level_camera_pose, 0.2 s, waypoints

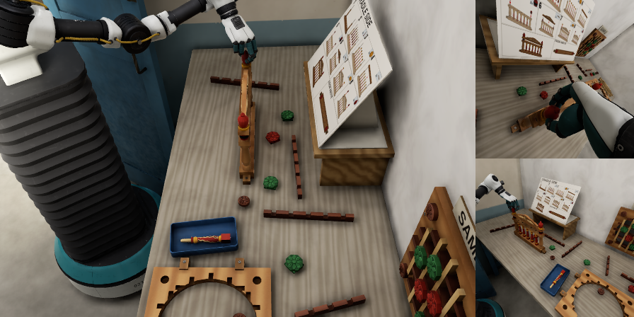R -23 780 1195, 0 100 0, 58 0 -81, 25, tips 16 27 124, 24 67 125, 6 67 125, -10 43 56, -22 42 51. Base. Camera 1024, -5 73 68, 100 6 0
R494695549500600500558500419025t500500500i500500500m500500500r500500500l500500500 B500500500

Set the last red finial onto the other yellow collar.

R494695549500600500560500420011t500501500i500499500m500499500r500500501l501500501
